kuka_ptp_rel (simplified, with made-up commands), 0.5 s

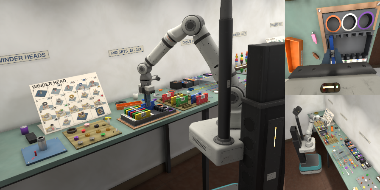R joints -45 24 108 0 48 117, 415 349 51, 0 0 -100, -95 -30 0, 14. Torso joints 383. Base. Camera -875 728 509, 93 -25 -28, -29 -95 -8

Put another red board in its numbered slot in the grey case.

PTP_REL {A1 3.63, A2 -7.25, A3 4.04, A4 -0.01, A5 3.23, A6 -3.62}
